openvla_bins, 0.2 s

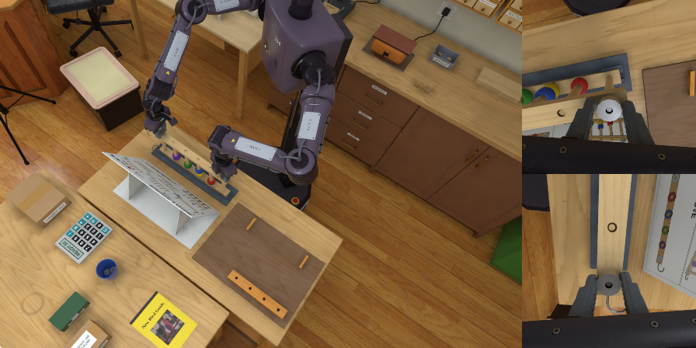R -411 -172 1529, -9 46 88, -45 77 -45, 30. L -147 5 1462, -9 46 88, 62 72 -31, 36. Base. Camera 2326, 9 -47 -88

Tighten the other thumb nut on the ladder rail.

128 128 128 128 128 128 0 128 128 128 128 128 128 6 128 128 128
